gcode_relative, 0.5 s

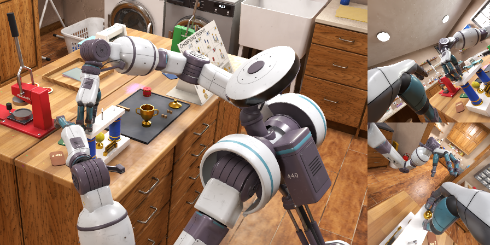R 667 238 181, 1 1 -100, -41 91 0, 32, tips 21 32 153, 34 84 154, 9 84 155. L 565 430 223, 69 -31 -66, -60 28 -75, 119, tips 21 14 152, 30 -130 154, 6 -130 154. Base. Camera -403 1302 1081, 47 -73 -51, -81 -58 8

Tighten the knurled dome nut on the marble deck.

T1 G91 G1 X0.1 Y0.6 Z-0.5 A-0.1 B0.1 C22.0 S17.6
T1 M100 (thumb) 0.2 5.9 0.0
T1 M100 (index) -0.7 -5.7 0.0
T1 M100 (middle) 0.5 -7.7 0.8
